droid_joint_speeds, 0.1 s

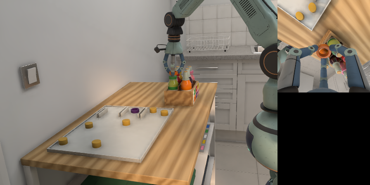R joints 34 24 96 5 51 45, 436 -291 188, 7 -3 -100, 13 -99 4, 36, tips 0 -26 146, 22 13 146, -23 13 146. Torso joints 304. Base. Camera 127 1021 478, 34 -90 -28, -94 -34 -8

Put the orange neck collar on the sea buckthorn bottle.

[0.40, -0.15, 0.13, 0.04, -0.01, -0.29, 0.85, 0.000, 0.000, 0.000, 0.000, 0.000, 0.000, 0.000, 0.000, 0.000, 0.000, 0.000, 0.000, 0.00]
